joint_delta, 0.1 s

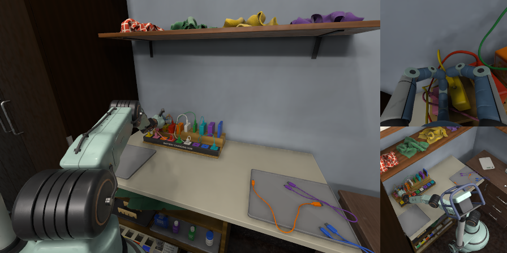R joints -26 73 49 50 -35 105, 837 298 112, 98 0 -21, -18 -55 -81, 4, tips 0 -4 132, 12 7 132, -11 5 131. Torso joints 309. Base. Camera -149 -291 551, 85 35 -40, 38 -93 0

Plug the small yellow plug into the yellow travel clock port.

R501502501497499503496t500503498i495498498m504499498 B500500500
